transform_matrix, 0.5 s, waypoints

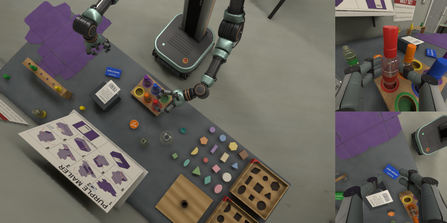R 656 -100 182, 0 -1 -100, -91 42 0, 34, tips 0 -26 145, 12 25 146, -12 25 147. L 676 280 111, 73 -60 -32, -64 -76 -3, 31, tips 0 22 143, 12 -26 147, -12 -26 147. Base. Camera 838 470 1303, -13 -10 -99, -62 78 0
right matrix: -0.418 -0.908 -0.002 0.656 -0.908 0.418 -0.008 -0.100 0.008 -0.001 -1.000 0.182; gripper: 0.034; thumb: 0.000 -0.026 0.145; index: 0.012 0.025 0.146; middle: -0.012 0.025 0.147
left matrix: 0.230 -0.644 0.729 0.676 -0.230 -0.764 -0.603 0.280 0.946 -0.029 -0.324 0.111; gripper: 0.031; thumb: 0.000 0.022 0.143; index: 0.012 -0.026 0.147; middle: -0.012 -0.026 0.147
base: 0.000 0.000 0.000

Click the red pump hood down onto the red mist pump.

left matrix: 0.227 -0.648 0.727 0.676 -0.227 -0.761 -0.607 0.280 0.947 -0.027 -0.320 0.111; gripper: 0.016; thumb: 0.000 -0.006 0.131; index: 0.012 -0.001 0.137; middle: -0.012 0.000 0.137
